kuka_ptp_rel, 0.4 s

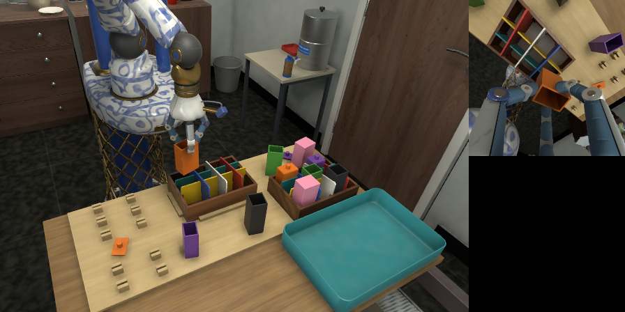R joints 43 30 58 117 -33 51 110, 455 30 218, 1 0 -100, 22 -97 0, 33, tips 0 -23 145, 22 11 146, -22 12 145. Torso joints 585. Base. Camera 1154 -259 758, -67 42 -61, 49 87 6

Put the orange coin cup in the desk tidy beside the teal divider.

PTP_REL {A1 -2.17, A2 -2.47, A3 -3.83, A4 7.38, A5 0.35, A6 -7.19, A7 11.87}
GRIP(18.7)
SET_index({index_x -1.5, index_y 0.7, index_z -0.3})
SET_middle({middle_x 1.4, middle_y 0.9, middle_z -1.3})
